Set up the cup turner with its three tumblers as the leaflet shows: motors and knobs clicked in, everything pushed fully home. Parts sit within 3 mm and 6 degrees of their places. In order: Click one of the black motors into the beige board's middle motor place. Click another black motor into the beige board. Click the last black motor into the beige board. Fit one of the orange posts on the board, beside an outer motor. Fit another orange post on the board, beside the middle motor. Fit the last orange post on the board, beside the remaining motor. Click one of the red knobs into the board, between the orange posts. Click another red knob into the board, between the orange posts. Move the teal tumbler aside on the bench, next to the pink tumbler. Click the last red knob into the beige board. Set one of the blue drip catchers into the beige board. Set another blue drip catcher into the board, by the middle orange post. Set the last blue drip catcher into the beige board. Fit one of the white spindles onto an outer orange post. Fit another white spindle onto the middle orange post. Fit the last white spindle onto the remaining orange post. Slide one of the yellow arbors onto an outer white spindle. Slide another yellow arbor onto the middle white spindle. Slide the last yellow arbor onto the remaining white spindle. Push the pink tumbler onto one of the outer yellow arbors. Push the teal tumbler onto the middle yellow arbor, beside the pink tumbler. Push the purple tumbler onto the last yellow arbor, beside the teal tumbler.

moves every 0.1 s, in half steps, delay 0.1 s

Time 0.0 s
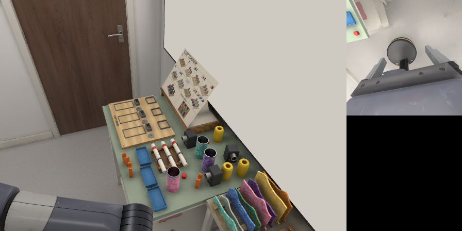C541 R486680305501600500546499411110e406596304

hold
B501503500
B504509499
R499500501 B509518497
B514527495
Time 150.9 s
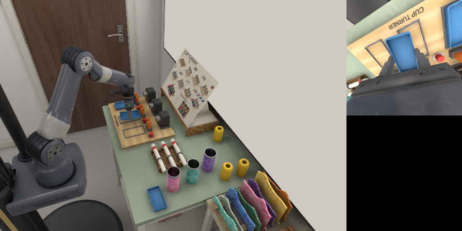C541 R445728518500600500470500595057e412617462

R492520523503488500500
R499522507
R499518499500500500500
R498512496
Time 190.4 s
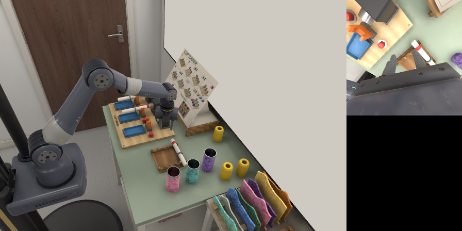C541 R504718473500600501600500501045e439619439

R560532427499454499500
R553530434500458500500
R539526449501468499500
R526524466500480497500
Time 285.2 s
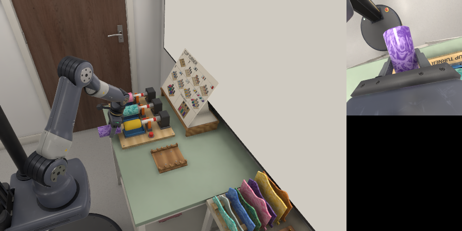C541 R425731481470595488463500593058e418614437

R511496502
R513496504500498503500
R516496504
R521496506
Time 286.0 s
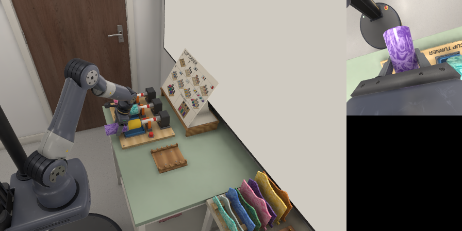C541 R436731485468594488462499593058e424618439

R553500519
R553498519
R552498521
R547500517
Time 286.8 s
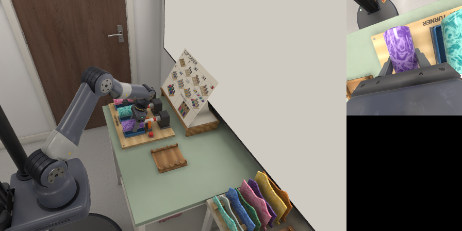C541 R455731493468594489462498593058e434628443

R506500500
hold
hold
R506500500500500500528
hold
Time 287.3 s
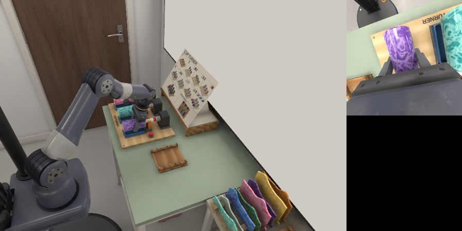C541 R455731493468594488462498593058e434628443

R501500499500500500500
hold
hold
hold
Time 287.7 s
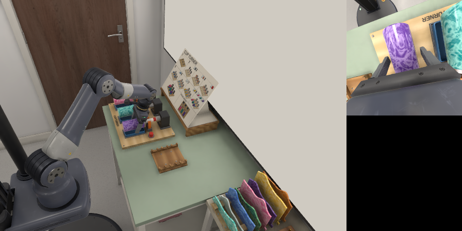C541 R456731493468594489462498593086e435628443

hold
hold
R497482497
R498464496500500500503
R498442493
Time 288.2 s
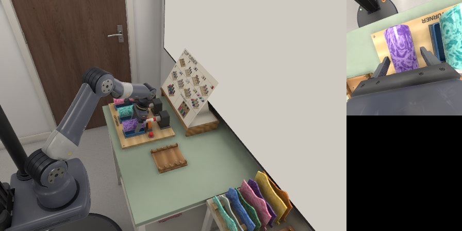C541 R456727493468594488462498593089e434626442

R498426487
R495432473500504500500
R491450456500506500500
R486460438500506500500
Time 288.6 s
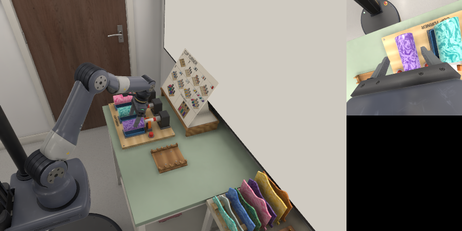C541 R455714488468594489465498594089e430618435

R483462424501508501500
R483460416501510501500
R481458412500510500500
R481458409500510500500
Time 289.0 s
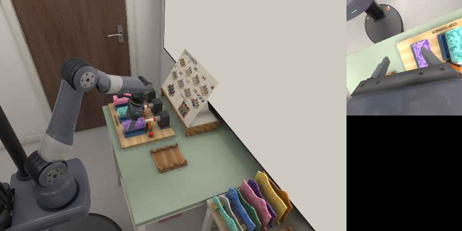C541 R451705470467594493471497596089e423606420

R483460413499508501500
R484466423499508501500
R486472435499506501500
R490480455500504500500
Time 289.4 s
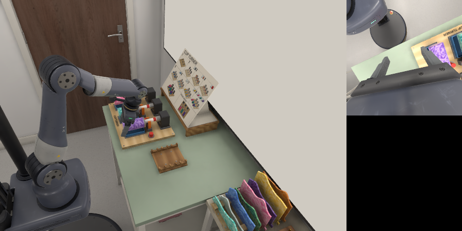C541 R447698453466594495477497597089e416599407

R493486472
R498494487
R500498494499500501500
hold
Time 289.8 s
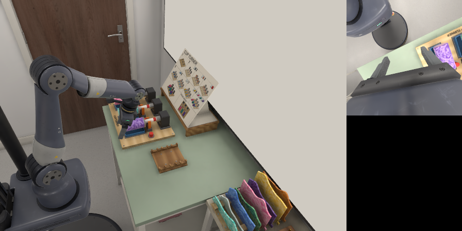C541 R447696450466594495478497598089e414598404

hold
hold
hold
hold
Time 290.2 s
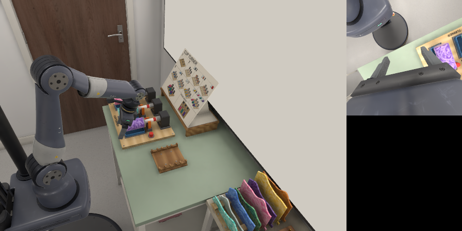C541 R447696450465594495478497598089e414598405

hold
hold
hold
hold
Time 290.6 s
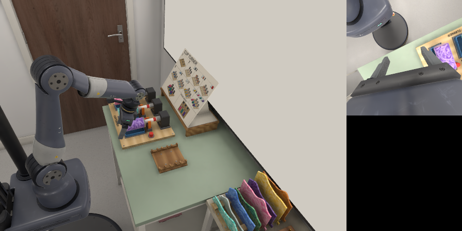C541 R447696450465594495478497598089e414598405

done
